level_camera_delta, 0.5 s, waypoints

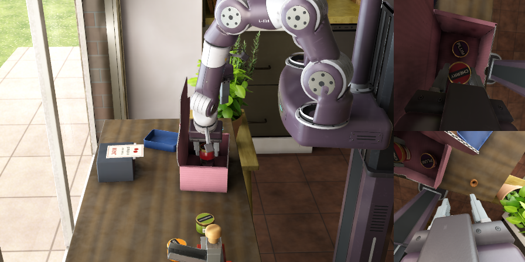R 76 688 1533, 1 100 0, -49 1 87, 50. L 33 782 1338, 5 91 40, 100 -1 -10, 47. Base. Camera 871, 0 47 88, 100 0 0

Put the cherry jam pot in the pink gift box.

R500501500500500500500 L501559505500499501489 B500500500
